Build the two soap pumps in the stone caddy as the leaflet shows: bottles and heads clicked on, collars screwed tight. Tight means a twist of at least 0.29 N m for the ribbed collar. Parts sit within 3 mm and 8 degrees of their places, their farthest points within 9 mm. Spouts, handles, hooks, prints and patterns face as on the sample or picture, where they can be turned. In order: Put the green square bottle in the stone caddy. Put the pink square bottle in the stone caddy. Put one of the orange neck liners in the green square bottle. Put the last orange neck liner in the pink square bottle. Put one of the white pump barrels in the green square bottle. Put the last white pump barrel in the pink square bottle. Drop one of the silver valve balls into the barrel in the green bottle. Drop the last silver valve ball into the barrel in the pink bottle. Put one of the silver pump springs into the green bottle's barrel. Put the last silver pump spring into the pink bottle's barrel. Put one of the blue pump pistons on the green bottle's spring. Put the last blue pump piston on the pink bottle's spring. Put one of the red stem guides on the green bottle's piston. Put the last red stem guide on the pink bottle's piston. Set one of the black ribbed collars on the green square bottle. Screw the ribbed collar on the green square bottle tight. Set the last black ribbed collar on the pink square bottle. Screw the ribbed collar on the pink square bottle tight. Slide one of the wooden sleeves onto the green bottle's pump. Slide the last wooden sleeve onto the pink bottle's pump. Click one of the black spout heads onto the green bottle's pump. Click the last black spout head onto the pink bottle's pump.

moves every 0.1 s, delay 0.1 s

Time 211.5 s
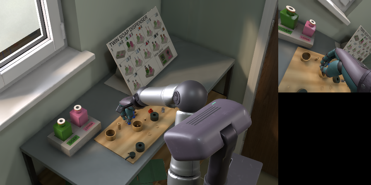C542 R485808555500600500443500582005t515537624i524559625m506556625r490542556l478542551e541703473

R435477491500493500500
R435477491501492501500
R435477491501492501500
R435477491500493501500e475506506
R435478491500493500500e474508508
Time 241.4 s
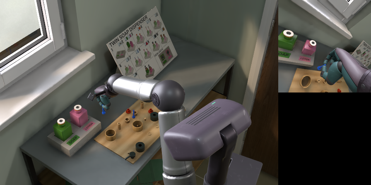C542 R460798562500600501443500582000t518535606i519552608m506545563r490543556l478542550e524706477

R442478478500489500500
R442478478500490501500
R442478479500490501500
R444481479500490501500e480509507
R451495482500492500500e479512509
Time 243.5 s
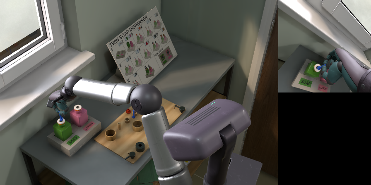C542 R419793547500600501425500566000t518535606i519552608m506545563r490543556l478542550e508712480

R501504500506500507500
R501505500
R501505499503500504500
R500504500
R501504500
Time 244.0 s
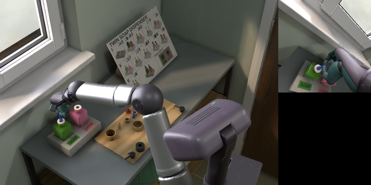C542 R418795548494600506425491566000t518535606i519552608m506545563r490543556l478542550e509711479

R501505500
R501506499
R501506499
hold
hold
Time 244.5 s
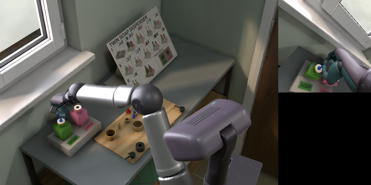C542 R418797548493600506426491566000t517535606i519552608m506545563r490543556l478542550e508712479

hold
hold
hold
hold
hold
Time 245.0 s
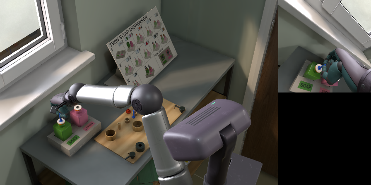C542 R418797548493600506426491566000t517535606i519552608m506545563r490543556l478542550e508712479

hold
hold
hold
R501501499502500500500
R501502499504500500500
R501504499
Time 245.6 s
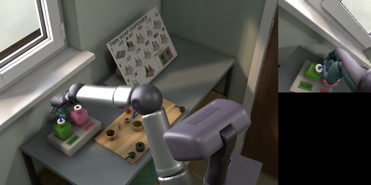C542 R418798548493600506426491566000t517535606i519552608m506545563r490543556l478542550e508712479

R500505499t501504499
R501506500
hold
hold
hold
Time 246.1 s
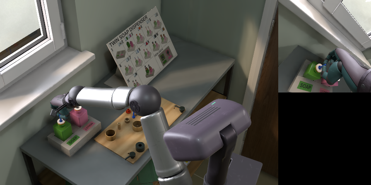C542 R418799548493599509426489566000t518535606i519552608m506545563r490543556l478542550e507711478

hold
R501502499
hold
hold
hold
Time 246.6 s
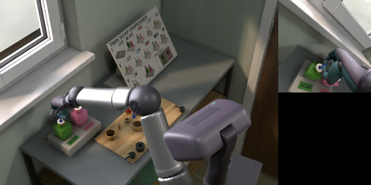C542 R418799548493599509426489566000t518535606i519552607m506545563r490543556l478542550e507712478

hold
hold
hold
hold
hold
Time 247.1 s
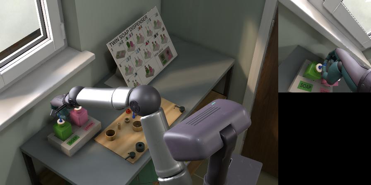C542 R418799548493599509426489566000t518535606i519552607m506545563r490543556l478542550e507712478

hold
hold
R501500500t501503499i501496499
R501499500t500501500i500499500
Rt500498500i500501500
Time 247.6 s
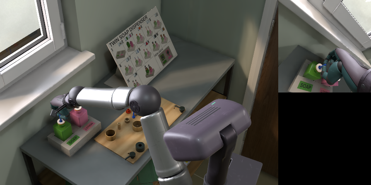C542 R418799548493599509426489566000t518535606i519552608m506545563r490543556l478542550e507712478

R501499500t500496500i499504500
R501495499t500493500i499509499m500500501r500499501l500500501
R501489500t499491500i498513499m500499505r500498504l500499503
R504478501t500497500i499509500m500498507l501497504
R510472504t500501500i499504501m500498508r500499507l500499504
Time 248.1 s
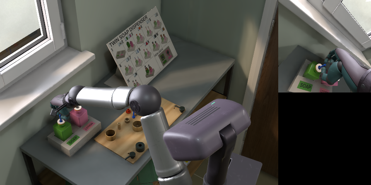C542 R419798548494599509426489566010t518528606i518561607m506544564r490542557l478541552e507711478

R526480511499502500500t500504500m500500506r500499505l500499502
R542494518499504500500t500502500m500501504r500500504l500500502
R553506524498506499500r500500502
R557513526498507499500r500500502l501500502
R558515526498507498500m500500501
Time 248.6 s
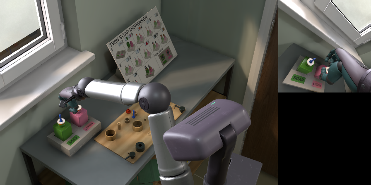C542 R430793553494599508428490569010t517529606i517565608m506543573r490541564l478539556e515708478

R559516526498507499500r500500502l500500502
R559516526498508499500l500500502
R559516526498508499500
R559516526498508498500
R559516526497507498500
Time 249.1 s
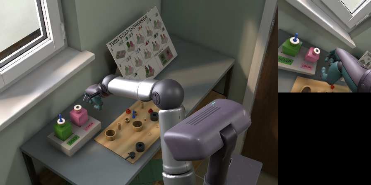C542 R455799564497600506436493576010t517529606i517565608m506543574r490541566l478539559e525708481

R558516525497507498500
R558516526497508499500
R558517525498508499500
R557519525498508499500
R549525521499506499500
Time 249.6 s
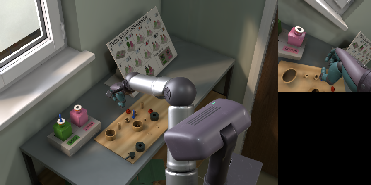C542 R480807576499600502445498583010t517529606i517565608m506543574r490541566l478539559e535711487

R537530516499504499500
R522529509
R511523503
R504513500
hold
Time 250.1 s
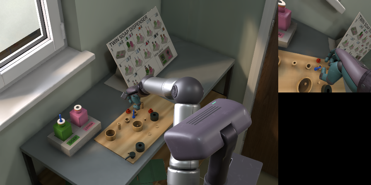C542 R494818582500600500450500586010t517529606i517565608m506543574r490541566l478539559e541717494

hold
hold
hold
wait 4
R500506499
R500513499
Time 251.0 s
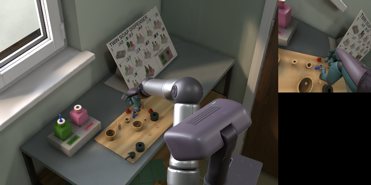C542 R494820582500600500450500586010t517529606i517565608m506543574r490541566l478539559e541717494

R500518499
R500516499
R500512499
R501508498
R501504499
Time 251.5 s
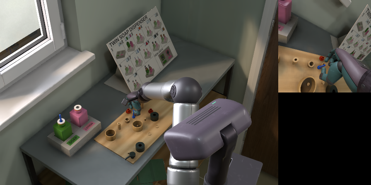C542 R494826582501600500450500586010t517529606i517565608m506543574r490541566l478539559e541720497

hold
R500500499
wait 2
Rt500505500i501495500
hold
Ri501495500
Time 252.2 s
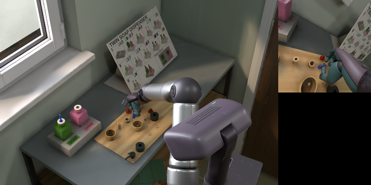C542 R494827582500600500450500586009t517530606i518564608m506543574r490541566l478539559e540720498

Ri500495500
Rt500501500i500495500
Rt500497500i500495500
Rt500496500i501494499
Rt500499500i500499499
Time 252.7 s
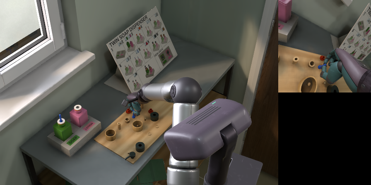C542 R494827582501600500450500586001t517534606i518556608m506543574r490541566l478539559e540720498

Rt500504499i500498498m500500499r500500499
Rt500504500i500497500m499500500
Rt500505500
Rt500501500i500499500
Rt501503498i501498498m500500498r500500498l500500499
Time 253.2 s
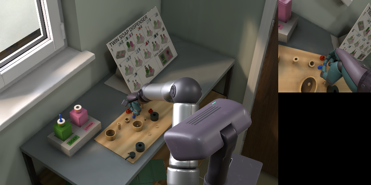C542 R494827582500600500450500586000t517534607i519553608m506543574r490541566l478539559e540720498

Rt501504497i501496496m501500497r500500497l501500497
hold
Rt501506498i501494497m500500497r500500497
Rt500505498m500500497r500500497l500500498
Rm500500497l500500498
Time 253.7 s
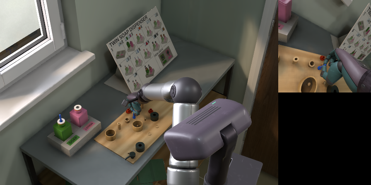C542 R494827582500600500450500586000t518535606i519553607m507543571r490540562l479539556e540720498

Rm500500497r500500497l500501498
hold
R501498499m500500497r500501497l500501498
R501494499
R500489499
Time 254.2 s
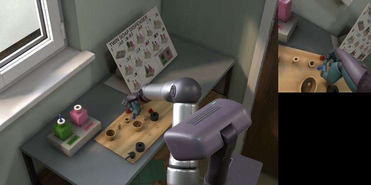C542 R494827582501600500450500586000t517535606i520553608m506543566r490541559l479541553e540720498

R500478499t501505498m500501498r499501498l500501498
R498468498e504488487
R490457496500499500500
R480450494500498500500
R465453490500497500500
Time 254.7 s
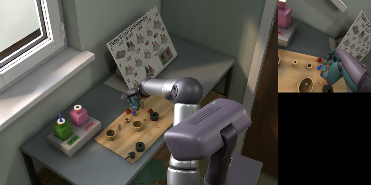C542 R493818582500600500450500586000t517535606i520553608m506544563r490542556l478542551e541716493

R454460488500496500500
R446468486500495500500
R443472485500495500500
R442474484500495500500
R442474484500495500500
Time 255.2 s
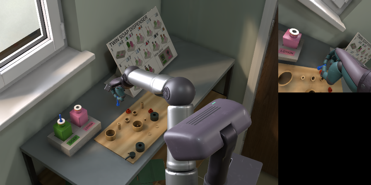C542 R474801578501600500444500583000t517535606i520553608m506544563r490542556l478542551e533711487

R442474484500495500500
R442474485500495500500
R442475485500495500500
R443478485500495501500
R450492486
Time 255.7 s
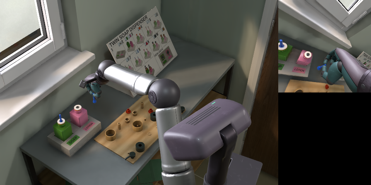C542 R449790571501600500439500579000t517535606i520553608m506544563r490542556l478542551e521712485

R460507489501497501500
R476516493
R488517496500499500500
R497511498500500500500
hold
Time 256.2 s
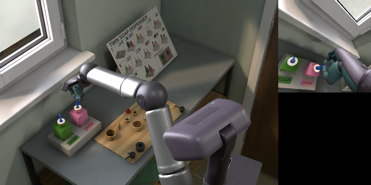C542 R434792567500600501435500576000t517535606i520553608m506544563r490542556l478542551e512715487

hold
hold
hold
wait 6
R501500500506500502500
R502501501510500504500
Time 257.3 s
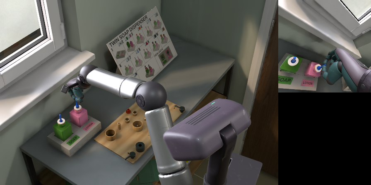C542 R433794567500600501435500576000t517535606i520553608m506544563r490542556l478542551e512715487

R502502500510500504500
R501502500
R501504500
R500504500
R501504499
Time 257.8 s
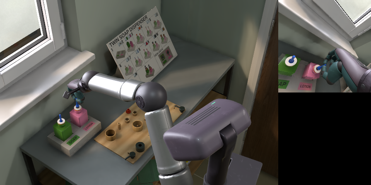C542 R434795568497599510436490576000t517535606i520553608m506544563r490542556l478542551e512713484

R501504499
R501505499
R500506499t502505499i501494496m500501499r500501500
R501506499
hold
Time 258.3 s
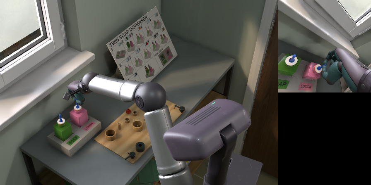C542 R433797568496599511436490576000t518535606i520552607m506545563r490542556l478542551e511714484

hold
hold
hold
R501503499502500501500
R501504499503500502500
